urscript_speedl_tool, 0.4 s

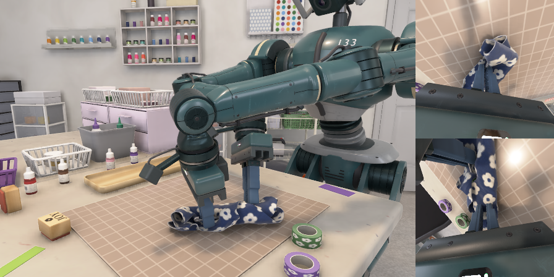R 86 232 519, -2 90 -43, -27 41 87, 9. L -2 249 470, 11 97 22, -32 -18 93, 5. Base. Camera 271, 0 21 98, 100 1 0

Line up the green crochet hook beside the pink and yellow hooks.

speedl(in_tool([0.000, 0.000, 0.000, 0.00, 0.00, 0.00]), a=5) # right
rq_move(232) # right
speedl(in_tool([0.003, 0.000, -0.015, 0.00, 0.00, 0.00]), a=5) # left
rq_move(255) # left
set_base([0.000, 0.000, 0.000])
